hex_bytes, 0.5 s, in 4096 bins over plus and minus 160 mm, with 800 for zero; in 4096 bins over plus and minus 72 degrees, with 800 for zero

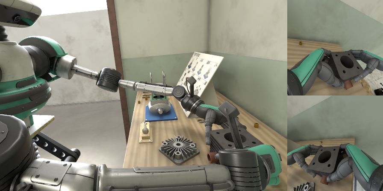R 224 294 359, -1 58 82, 100 1 1, 96, tips 11 -6 124, 20 105 122, 4 105 125, -13 103 121, -28 101 104. L 227 295 423, -1 57 -82, -100 -1 0, 96, tips 12 12 122, 19 -104 125, 4 -98 125, -13 -96 122, -28 -97 106. Base. Camera 347, -3 30 95, 100 9 0

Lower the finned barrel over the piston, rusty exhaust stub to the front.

88A7FC79180080080027381C7EF80480080080080080080080080080080080080088A8017AB80080080025780580D7FC8008008008008008008077EC7FA800800800800800800
